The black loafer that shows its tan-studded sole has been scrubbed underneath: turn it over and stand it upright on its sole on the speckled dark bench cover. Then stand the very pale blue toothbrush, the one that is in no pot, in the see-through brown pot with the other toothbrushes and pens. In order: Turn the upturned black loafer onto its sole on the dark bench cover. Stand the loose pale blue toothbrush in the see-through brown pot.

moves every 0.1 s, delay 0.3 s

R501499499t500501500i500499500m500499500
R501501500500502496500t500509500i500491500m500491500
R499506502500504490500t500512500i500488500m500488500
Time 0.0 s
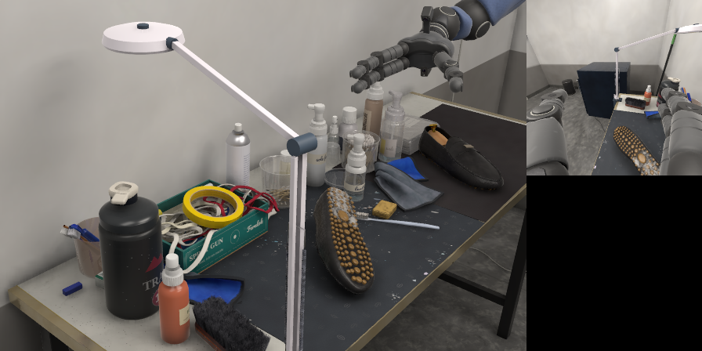C527 R566596541457518411411511545152t500408677i515590678m485590678e693514627

R498511504499507482500t500511500i500489500m500489500
R496516507499511475500t500509499i500490499m500490499e506498499
R495519508499513472500t500507499i500491499m500491499e508500501
R495520509499513470500t500506500i500496500m500496500e508505505
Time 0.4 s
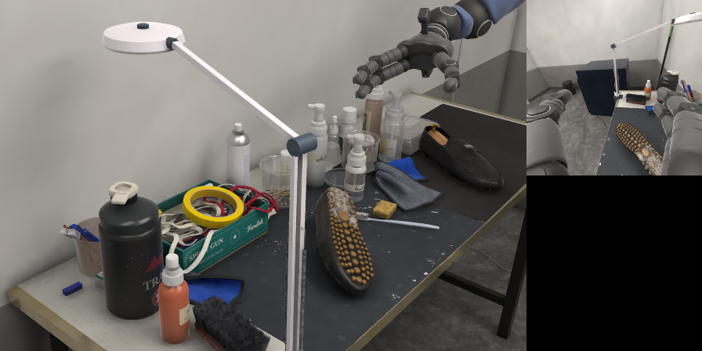C527 R565598542456522413415520549139t500418677i515580679m485580679e694513626

R494521509499515469500t500500501e505503504
R494521509499517470500t500505502i500492501m500492501e500498499
R495521508499518472500t500500499i500498500m500498500e500501501
R495521509499520472500t500502500e497499498
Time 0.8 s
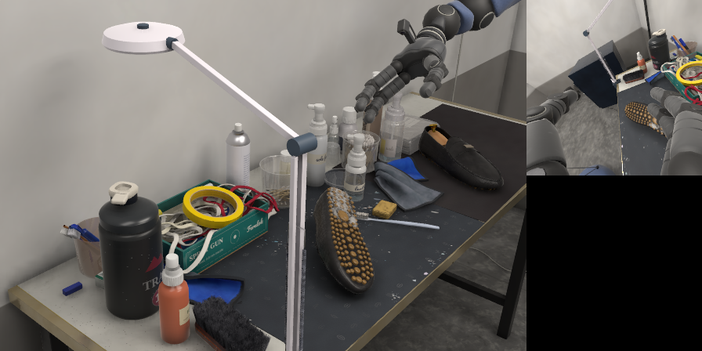C527 R562608547453539421442555561122t500427677i515571678m485571678e697513627

R495521509499521473500t500513500i500492500m500492500e493495494
R494521508499522474500t500500499i500501500m500501500e491501499
R494521509499523475500t500507500i500495500m500495500e488501498
R494521510499525476500t500494499i500505499m500505499e485497494
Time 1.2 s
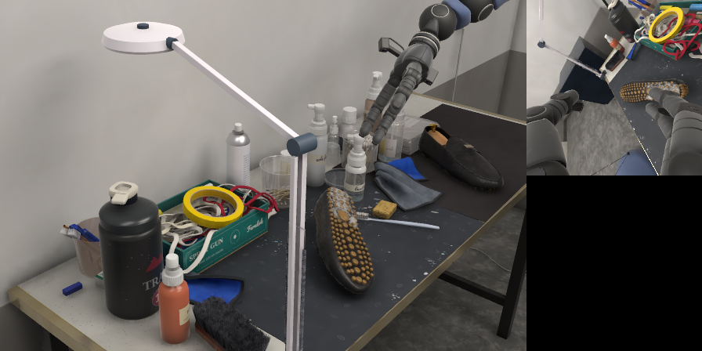C527 R560618552452556432489573567118t500428677i515569678m485569678e697513627

R494521508499526478500e484503500
R494521508499527479500e482503498
R493524508499528480500e474500492
R490528504500528480500i500501500m500501500e467507496
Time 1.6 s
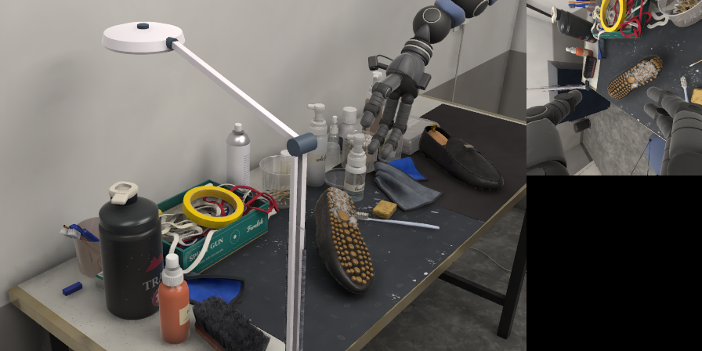C527 R557629556454571446540570559111t500432677i515566678m485566678e692512625

R487533497500525483500e458511495
R485539491500522487500e451511491
R486535488501517491500e456518498
R490525490501511495500e468520502
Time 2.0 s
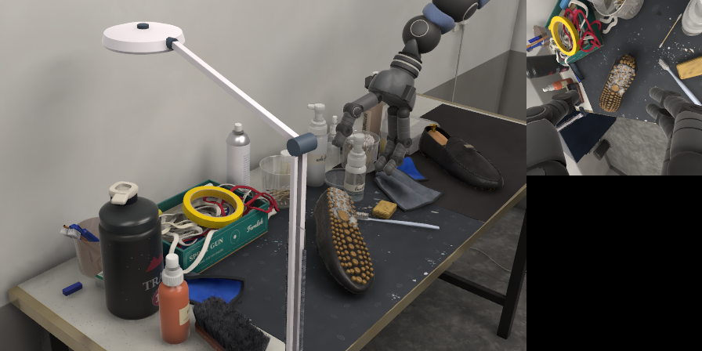C527 R552643559460584464581551528117t500429677i515569678m485569678e677514623

R495513495500506498500e482512501
R499503497e492505500
Re497503501
hold
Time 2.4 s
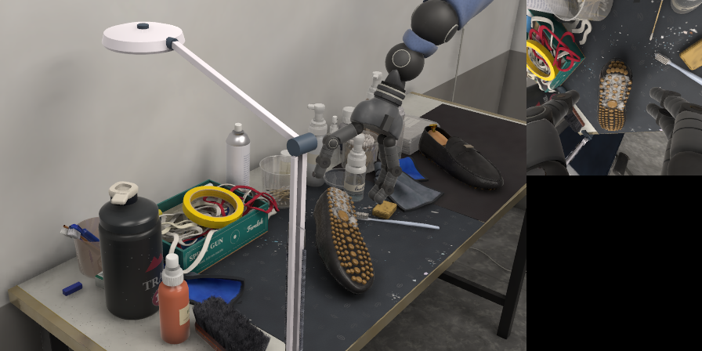C527 R546655556462588471589543513118t500429677i515569678m485569678e664519622

hold
hold
hold
R502497500
hold
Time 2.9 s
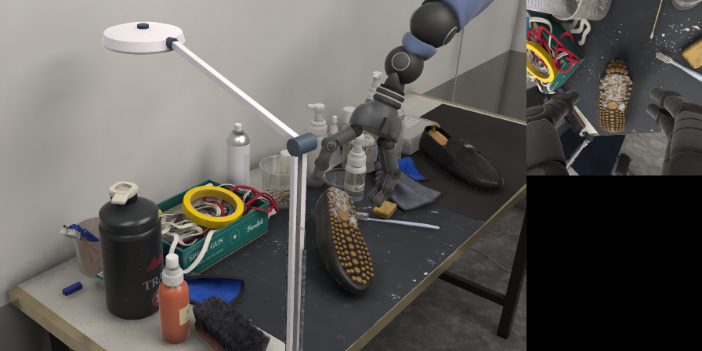C527 R546656555462588471589543512118t500429677i515569678m485569678e662520622

R502497499
hold
hold
R498507496500500499500t500506500i500494500m500494500
R494515493t500513500i500487500m500487500
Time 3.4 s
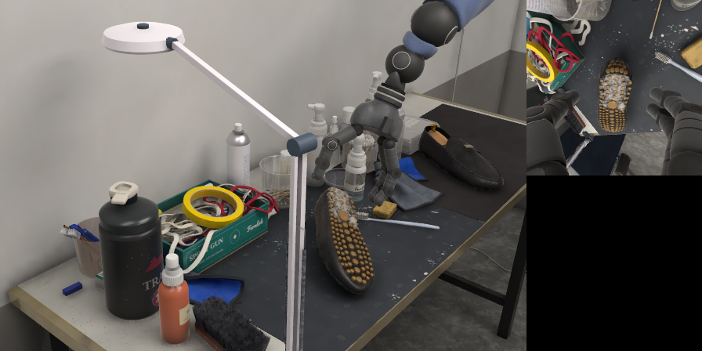C527 R547655556462588471589543512118t500429677i515569678m485569678e663520622

R492519491501500499500t500509501i500493501m500493501
R492519491500500499500t500499500i500497500m500497500
R493518491t500503500i500496500m500496500
R494517493t500505500i500490500m500490500
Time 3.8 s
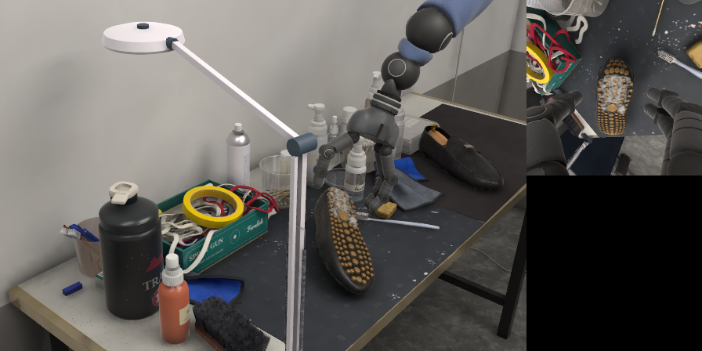C527 R544661553463588471590541512099t500439677i515560678m485560678e656521620

R495515494t500500499i500497500m500497500
R496511495t500500499i500499500m500499500
R498505497t500511500i500492500m500492500
Rt500503500i500501500m500501500
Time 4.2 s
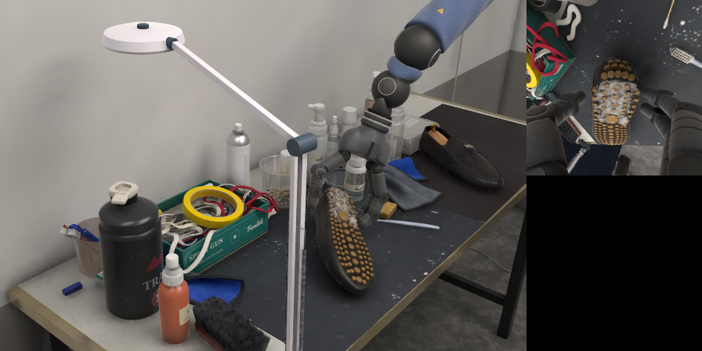C527 R541669550464589471590541512091t500441677i515554678m485554678e648525618

hold
hold
R501499499
Rt500505500i500495500m500495500
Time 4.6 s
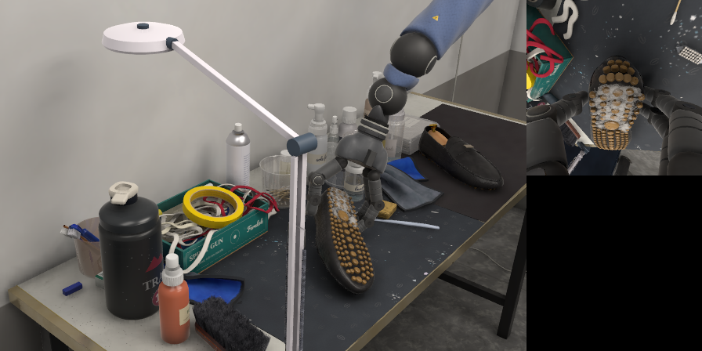C527 R540671550464588471590541512084t500445677i515552678m485552678e647526618

Rt500504500i500495500m500495500
Rt500505500i500495500m500495500
Rt500505500i500495500m500495500
Rt500505500i500495500m500495500
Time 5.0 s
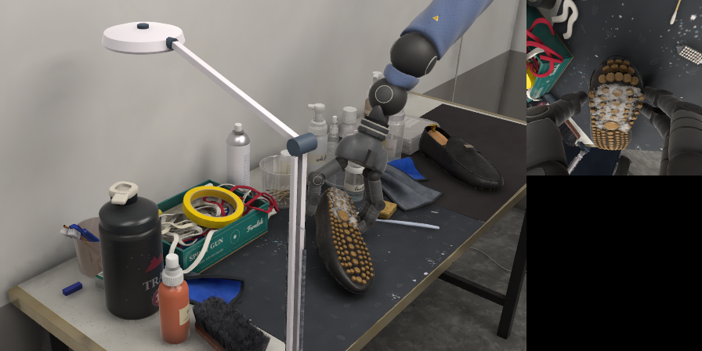C527 R540671550464588471590541512087t500444676i515554678m485554678e647526618

Rt500505500i500495500m500495500
Rt500505500i500495500m500495500
Rt500505500i500495500m500495500
Rt500505500i500495500m500495500
Rt500499500i500495500m500499500
